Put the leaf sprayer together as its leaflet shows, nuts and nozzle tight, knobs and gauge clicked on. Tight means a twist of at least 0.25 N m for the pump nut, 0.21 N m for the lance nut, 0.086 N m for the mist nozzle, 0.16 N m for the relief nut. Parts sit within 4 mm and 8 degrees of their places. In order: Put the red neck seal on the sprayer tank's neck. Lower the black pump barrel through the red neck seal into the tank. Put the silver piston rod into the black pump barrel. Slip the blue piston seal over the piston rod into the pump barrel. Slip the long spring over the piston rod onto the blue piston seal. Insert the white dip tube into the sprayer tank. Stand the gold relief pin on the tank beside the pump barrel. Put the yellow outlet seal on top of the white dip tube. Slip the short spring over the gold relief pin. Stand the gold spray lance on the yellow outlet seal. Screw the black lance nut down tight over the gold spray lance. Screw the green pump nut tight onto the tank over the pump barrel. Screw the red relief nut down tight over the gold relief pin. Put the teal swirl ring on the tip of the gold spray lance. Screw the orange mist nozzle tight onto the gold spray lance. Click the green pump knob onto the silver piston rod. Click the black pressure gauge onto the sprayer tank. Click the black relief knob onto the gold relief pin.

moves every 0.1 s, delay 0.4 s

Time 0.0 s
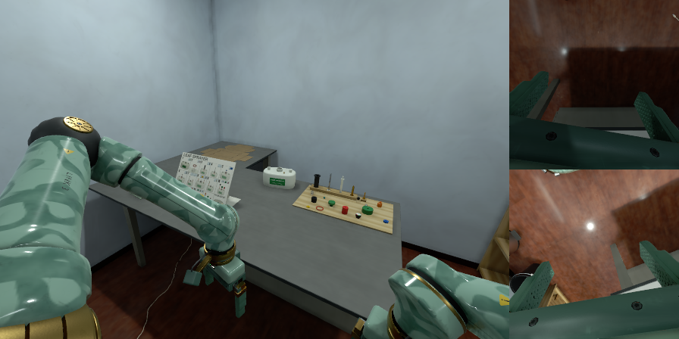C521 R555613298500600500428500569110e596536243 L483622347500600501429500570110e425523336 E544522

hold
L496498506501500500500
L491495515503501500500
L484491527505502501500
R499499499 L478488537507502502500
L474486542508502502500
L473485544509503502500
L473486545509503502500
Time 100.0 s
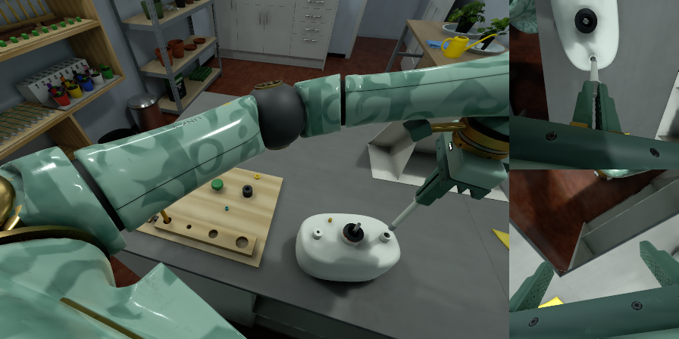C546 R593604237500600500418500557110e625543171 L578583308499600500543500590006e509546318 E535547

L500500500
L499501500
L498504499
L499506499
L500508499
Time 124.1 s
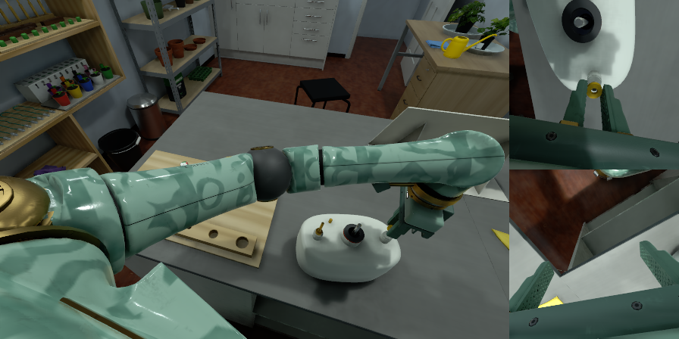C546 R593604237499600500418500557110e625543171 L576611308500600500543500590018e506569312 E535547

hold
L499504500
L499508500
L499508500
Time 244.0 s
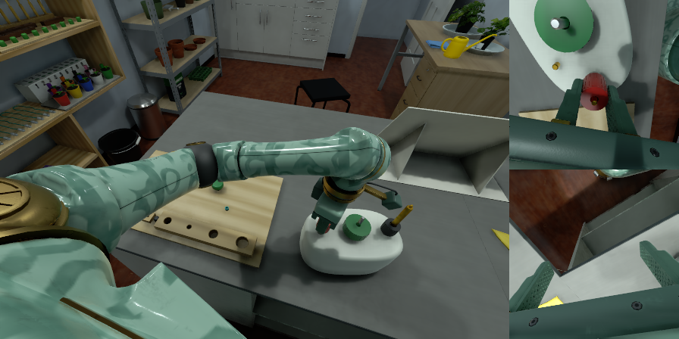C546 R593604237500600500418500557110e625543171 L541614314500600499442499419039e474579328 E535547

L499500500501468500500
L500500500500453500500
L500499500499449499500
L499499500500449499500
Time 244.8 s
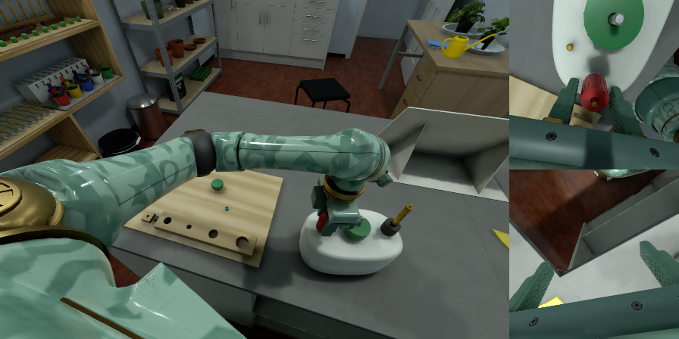C546 R593604237500600500418500557110e625543171 L541614314500600500518500402039e473573332 E535547

L499499500500448499500e499490505
L499500500500449500500
L500500500500449500500
L500499499500449500500
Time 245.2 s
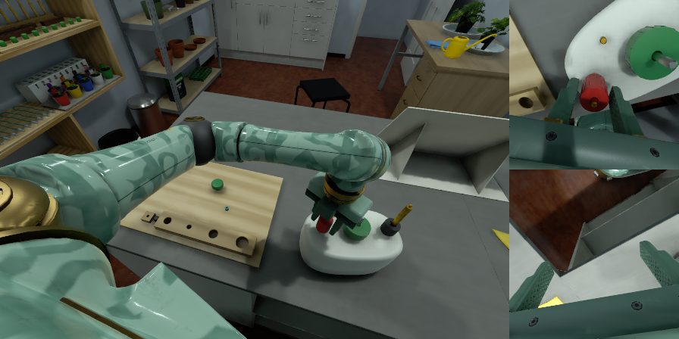C546 R593604237499600500418500557110e625543171 L541614314500600501582500443039e473567334 E535547

L499499499500449499500e500491503
L499500500500449499500
L499500500499448500500
L500499500500449500500
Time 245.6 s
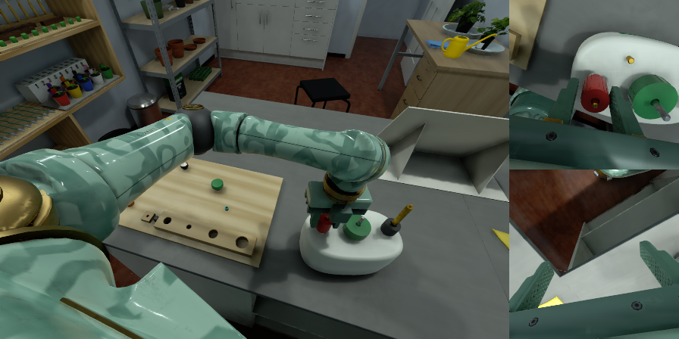C546 R593604237500600500418500557110e625543171 L541614313500600501599500517039e473562336 E535547

L500499500500449500500
L500500500500448500500e501491502
L499500500500448500500
L499500499500449499500
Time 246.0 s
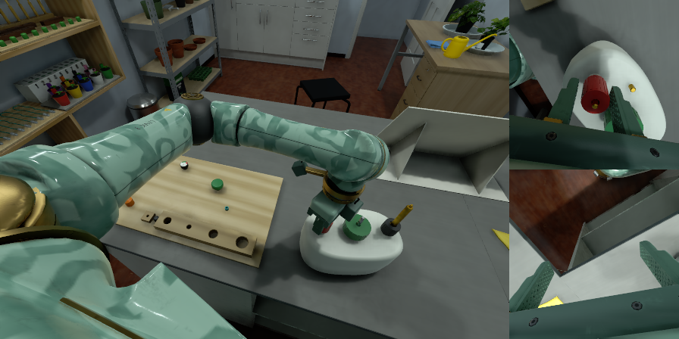C546 R593604237500600500418500557110e625543171 L541614314500600500559500581039e473557337 E535547

L500499499500449499500
L499499500500449500500
L499499500500449500500
L500500500500448500500e502492500
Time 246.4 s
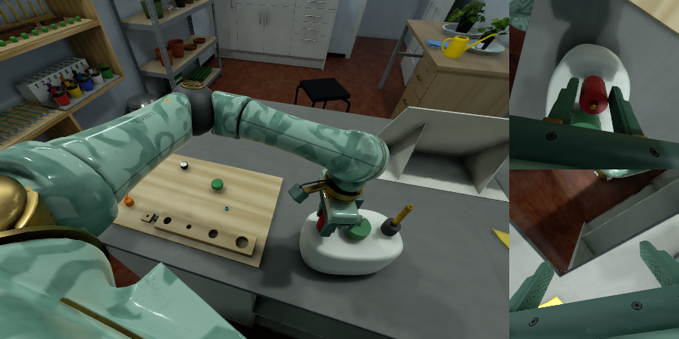C546 R593604237499600500418500557110e625543171 L541614313500600500484500599039e474552338 E535547

L500500500500448500500
L499500499500449499500
L499499499500449499500
L499499500500460500500
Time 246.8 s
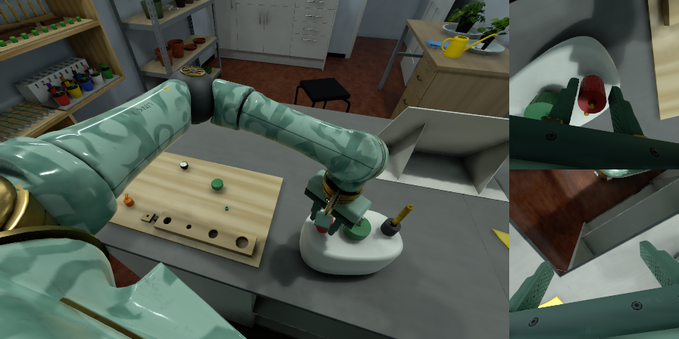C546 R593604237500600500418500557110e625543171 L541614314500600500419499559039e475547339 E535547

L500499500500482500500
hold
L500500500500500500500
hold
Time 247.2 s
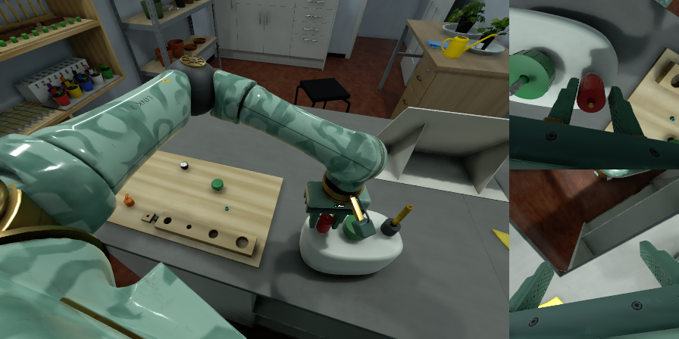C546 R593604237500600500418500557110e625543171 L541614314500600500400500492039e476543339 E535547

L500500500500500500461
L501499500
L501499499
hold
L501500500500505500500
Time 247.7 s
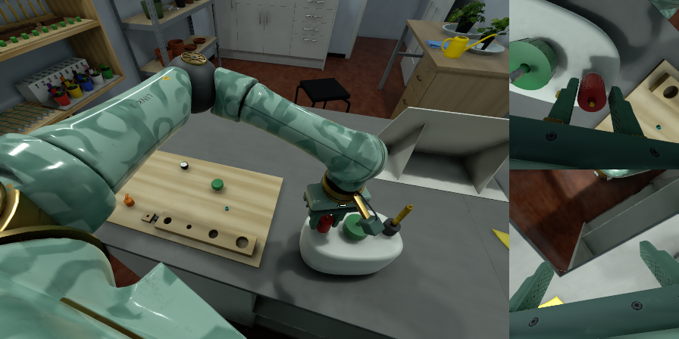C546 R593604237500600500418500557110e625543171 L541614314500600500401500488035e476543339 E535547

L501502500500513500500
L500503500500525500500
L500503499500541500500
L500503499500551500500
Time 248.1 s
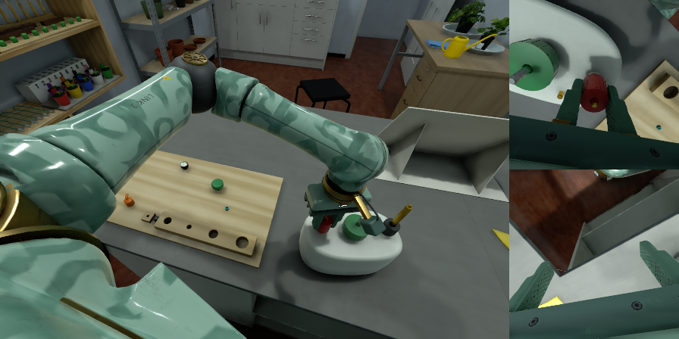C546 R593604237500600500418500557110e625543171 L542614314500600500400500491029e476543339 E535547

L500503499500555500500e497517499
L500502499500554500500
L500502499500555500500
L500502499500554501500
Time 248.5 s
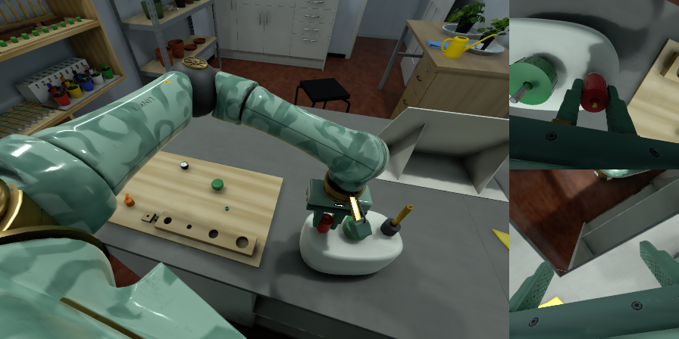C546 R593604237500600500418500557110e625543172 L542614314500600500406500535029e476546339 E535547

L500502500500554501500
L499502500500555501500e498516498
L499502500500555501500
L500502500500554501500
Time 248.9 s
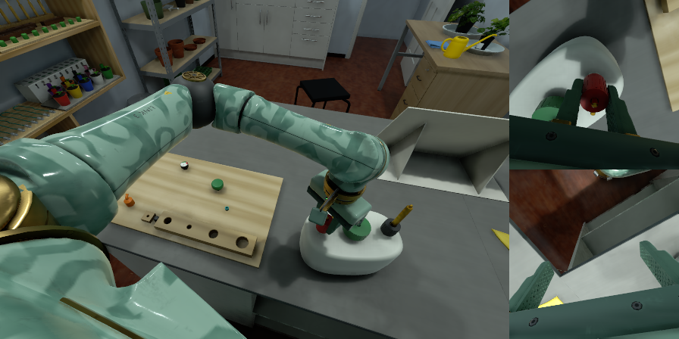C546 R593604237500600500418500557110e625543171 L542614314500600500461500592029e475552338 E535547

L500501500500554501500
L500501500500555501500
L500501500500554501500
L500501500500554501500e499514495
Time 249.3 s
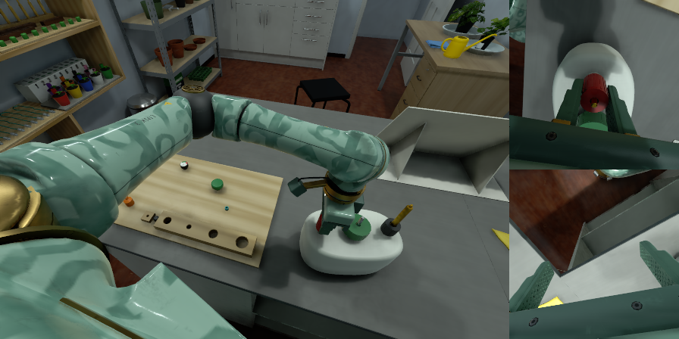C546 R593604237499600500418500557110e625543171 L542614313500600500541500591029e474557337 E535547

L500501499500554501500
L500501499500553501500
L500500499500554501500
L500500500501554500500e501514495
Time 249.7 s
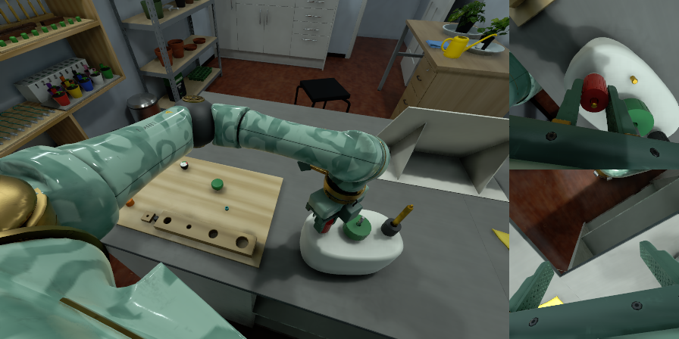C546 R593604237500600500418500557110e625543171 L542615314500600500595500532029e473562336 E535547

L500500500501554500500
L500500500501554501500
L500500499501554500500
L500500499501554500500e501513492
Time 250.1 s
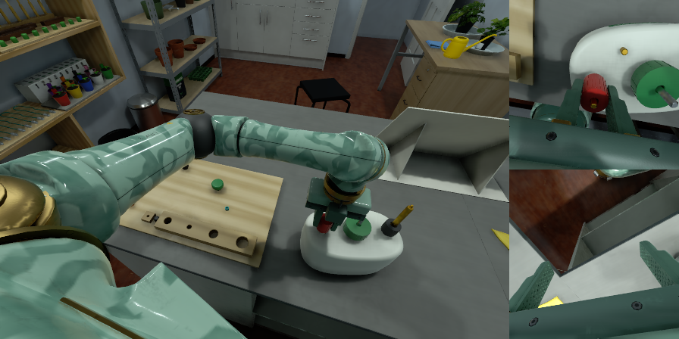C546 R593604237500600500418500557110e625543171 L542615314500600500588500453029e473568334 E535547

L500499500501554501500
L501499500501554500500
L500500500500553500500e502514492
L500499500500542500500
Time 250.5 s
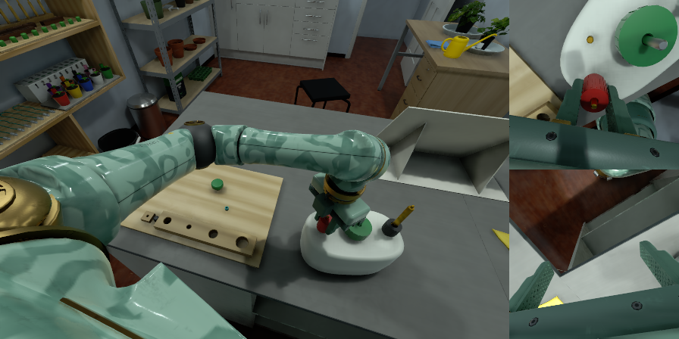C546 R593604237500600500418500557110e625543171 L542615313500600500526500404029e473573332 E535547

L500499500501521500500
hold
hold
L500499499500500500510
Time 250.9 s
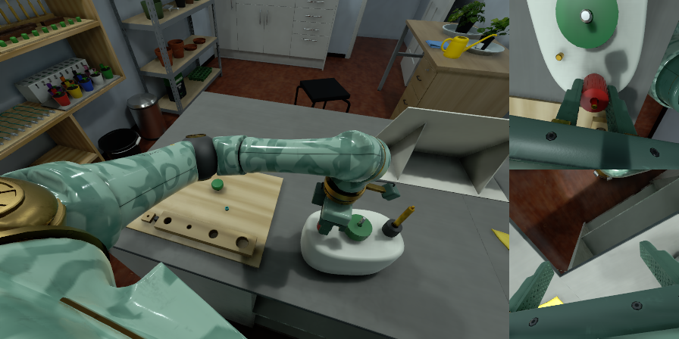C546 R593604237499600500418500557110e625543171 L542615314500600499450499414029e474578329 E535547

hold
L500499500
hold
L499500500501498500500
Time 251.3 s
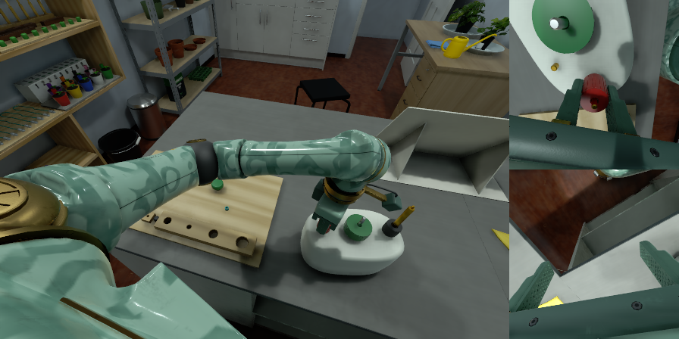C546 R593604237500600500418500557110e625543171 L542615314500600500441499419029e474578328 E535547

L499498500501491500500
L500496500500482500500
L500497499500467499500
L499499500500453499500e498491506
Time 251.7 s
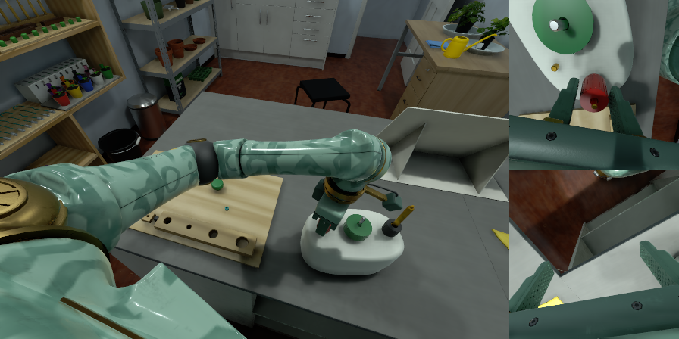C546 R593604237500600500418500557110e625543171 L542615314500600500441500419039e474578329 E535547

L499500500500447500500
L499500500499446500500
L500500499500446499500
L499499499500446500500e500489505
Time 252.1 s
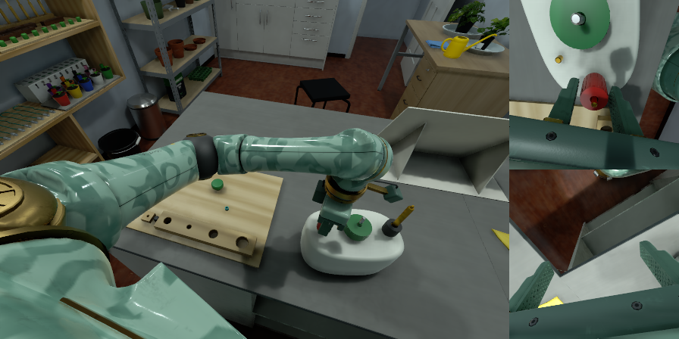C546 R593604237499600500418500557110e625543171 L542614314500600501475501403039e474574331 E535547

L499499500500447500500
L500500500500447500500
L500500500500446499500
L499499500500445499500e499490504
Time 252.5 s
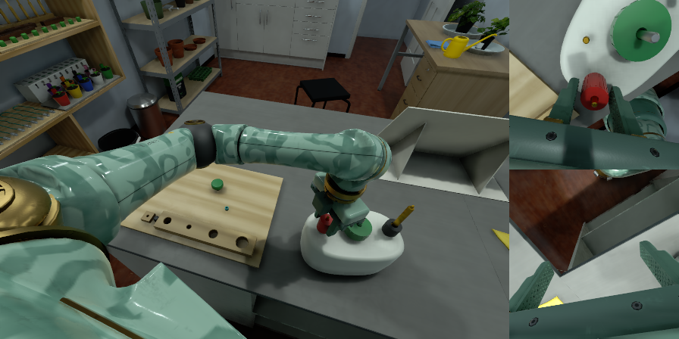C546 R593604237500600500418500557110e625543171 L542614313500600501554500416039e474568334 E535547

L499499499500446500500
L499500499500446500500
L500499500500447499500
L500499500500447499500
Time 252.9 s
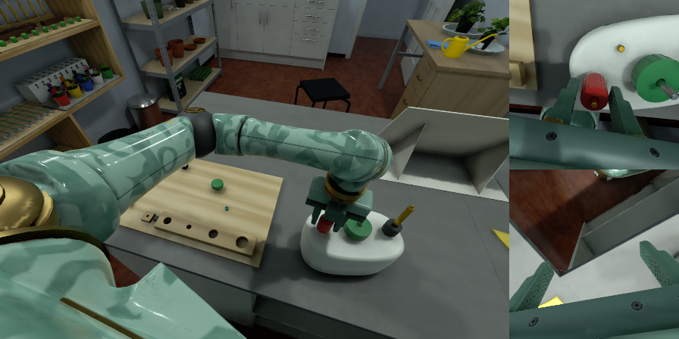C546 R593604237499600500418500557110e625543171 L542614314500600501598500481039e473563336 E535547

L499500500500447500500e501490502
L499500500499446500500
L500500500500446500500
L500499500500446500500
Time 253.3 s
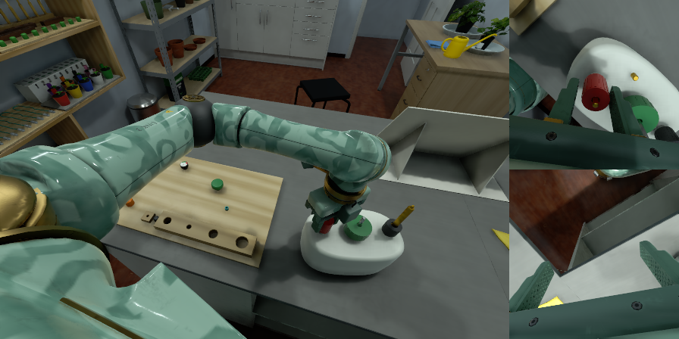C546 R593604237500600500418500557110e625543171 L542614313500600501581499559039e474557337 E535547

L500499499500446499500
L499499499500447499500e501491501
L499500500500447500500
L499500500500446500500
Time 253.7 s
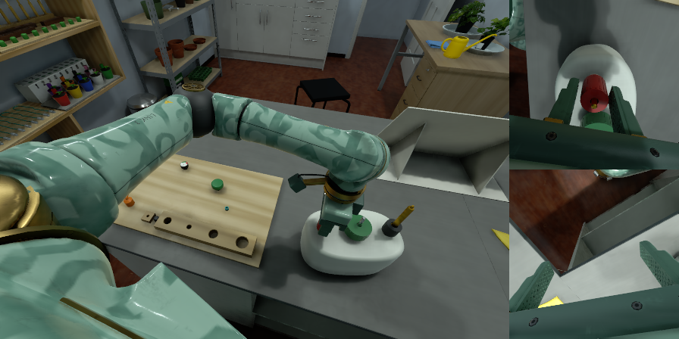C546 R593604237500600500418500557110e625543171 L542614314500600501512500599039e475552338 E535547

L499500499500446500500
L500499499500447500500
L500499500500446499500
L499499500500450499500
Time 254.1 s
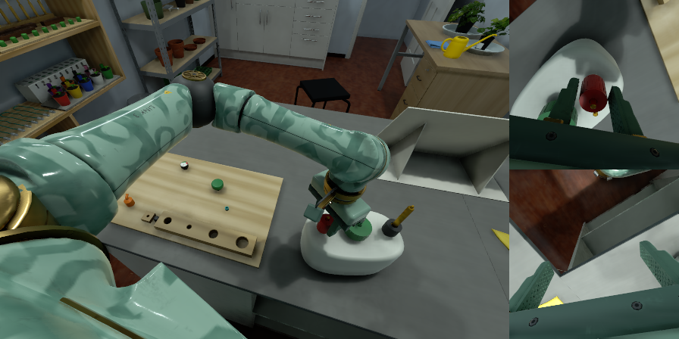C546 R593604237500600500418500557110e625543171 L542614314500600501436499577039e476547339 E535547

L499499500500469500500e501496500
L500499500500489500500
hold
hold
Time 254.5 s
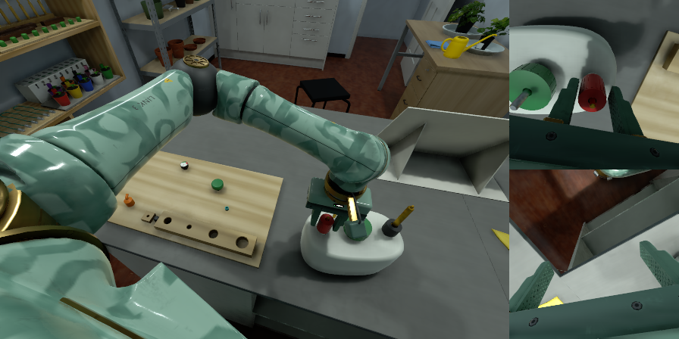C546 R593604237499600500418500557110e625543172 L542614314500600500400500507039e477542339 E535547

L501500500500500500461
L502500500
hold
L501500500500502500500
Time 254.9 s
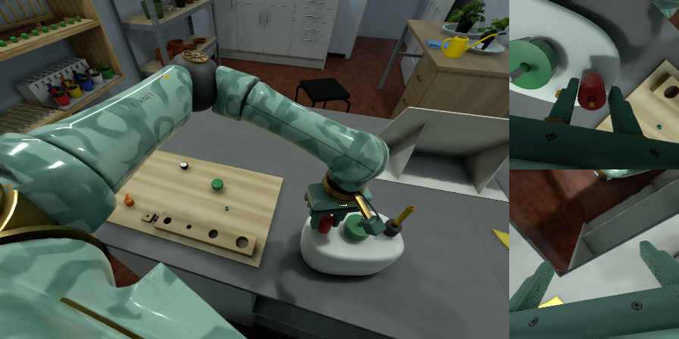C546 R593604237499600500418500557110e625543171 L542614314500600500401500488039e477542339 E535547

L501502500500508500500
L500503499500518500500
L500503499500534500500
L500503499500547500500
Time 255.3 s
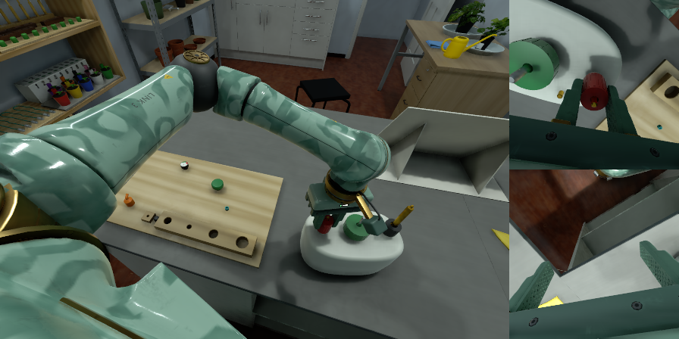C546 R593604237500600500418500557110e625543171 L542614314500600500401500488029e477542339 E535547

L500503499499553500500
L500503499499555500500
L500503499500555500500
L500503499500554501500
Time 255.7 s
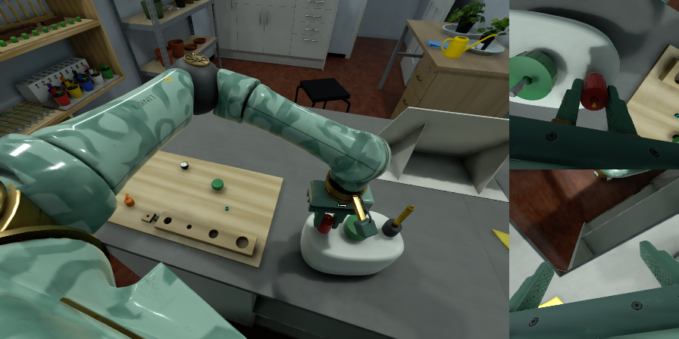C546 R593604237500600500418500557110e625543171 L543614314500600500403500525029e477545339 E535547

L500503499499555501500e498517498
L500502499500555501500
L500502499500555501500
L500502500500555501500
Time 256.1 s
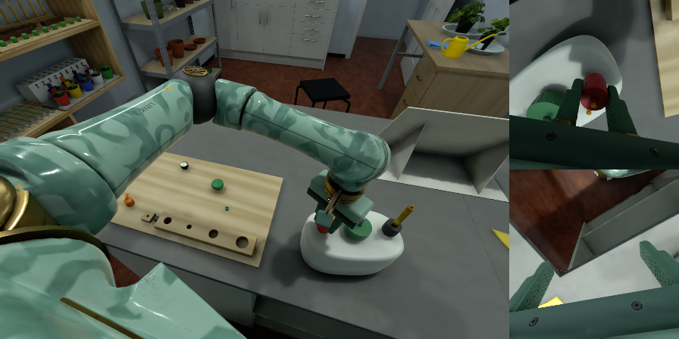C546 R593604237500600500418500557110e625543172 L543614314500600500461500592029e476549338 E535547

L500502500500554500500
L500502500500555500500
L500502500500555501500e499515496
L500501500500555501500
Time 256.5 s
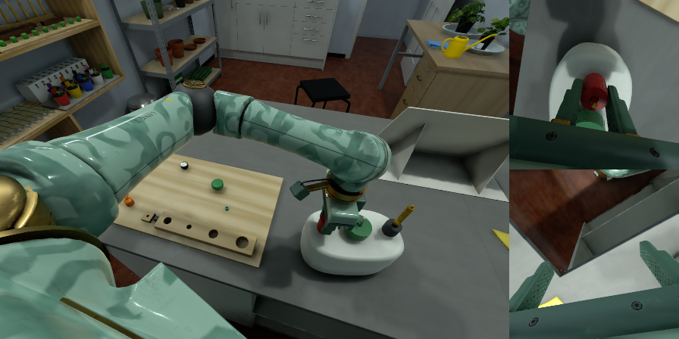C546 R593604237500600500418500557110e625543171 L543614314500600500531500595029e475555338 E535547

L500501499500555500500
L500501499500555500500
L501501499500555501500
L501501499500554501500e501515494
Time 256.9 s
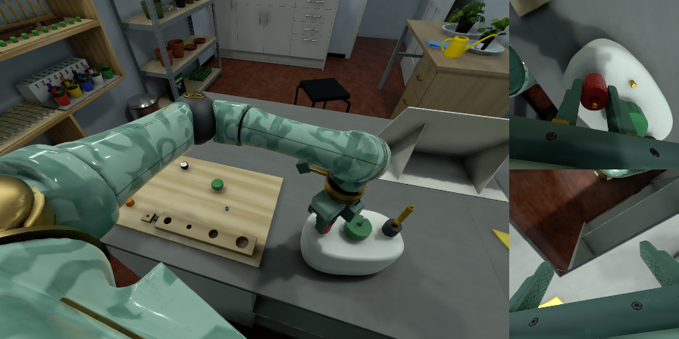C546 R593604237500600500418500557110e625543171 L542615314500600500591500542029e474561336 E535547

L500501499500554501500
L500500500500554501500
L500500500500554500500
L500500500501555500500
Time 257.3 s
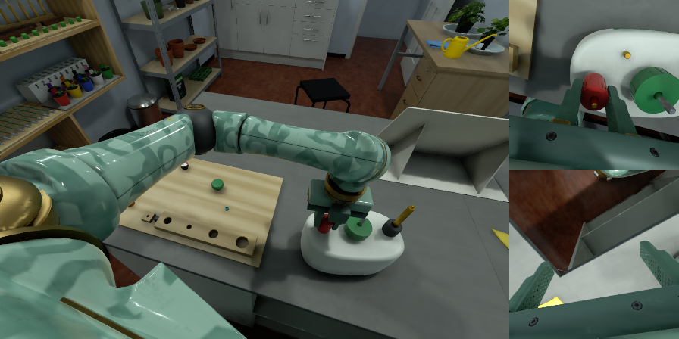C546 R593604237500600500418500557110e625543171 L543615314500600500593500463029e474566335 E535547

L500500500501554500500e501514493
L500500500500555501500
L500500499501554500500
L500500499501551500500e502513492
